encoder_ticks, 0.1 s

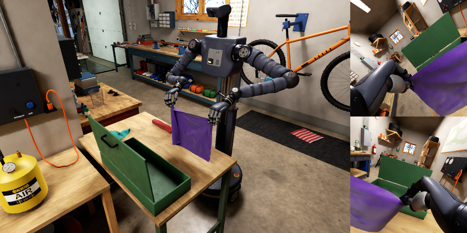R joints 27 30 -58 118 -12 -60 81, 526 -17 337, 43 40 -81, 90 -6 44, 0, tips 17 46 121, 19 60 126, 4 55 125, -13 51 122, -27 54 109. L joints 20 73 -46 122 0 -41 78, 526 311 338, 44 -4 -90, -90 4 -44, 0, tips 15 -42 124, 22 -53 126, 3 -48 125, -13 -47 122, -28 -49 110. Torso joints 936. Base. Camera 1371 953 926, -59 -66 -46, -74 68 -2
2360,2390,1389,3395,1907,1370,2970,0,17,46,121,19,60,126,4,55,125,-13,51,122,-27,54,109,2276,2882,1521,3441,2046,1577,2936,0,15,-42,124,22,-53,126,3,-48,125,-13,-47,122,-28,-49,110,936,0,0,2048

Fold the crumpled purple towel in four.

2317,2401,1420,3399,1889,1425,3055,0,19,66,111,20,41,118,5,49,122,-13,51,122,-27,54,109,2287,2866,1512,3458,2045,1505,2905,0,19,-73,109,19,-30,116,5,-41,121,-13,-48,122,-28,-49,110,936,0,0,2048
